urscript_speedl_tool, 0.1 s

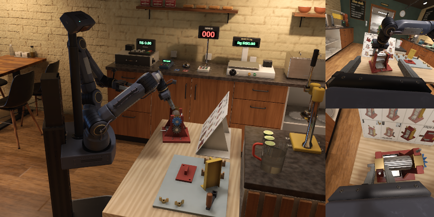R 85 716 1887, 50 87 0, 1 0 -100, 27. L -181 620 1967, 94 7 -34, -33 -11 -94, 110. Base. Camera 886, 1 36 93, 100 -3 0

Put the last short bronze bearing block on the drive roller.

speedl(in_tool([-0.017, 0.005, 0.029, 0.00, 0.00, 0.00]), a=5) # right
rq_move(255) # right
speedl(in_tool([0.000, 0.000, 0.000, 0.00, 0.00, 0.00]), a=5) # left
rq_move(0) # left
set_base([0.000, 0.000, 0.00])
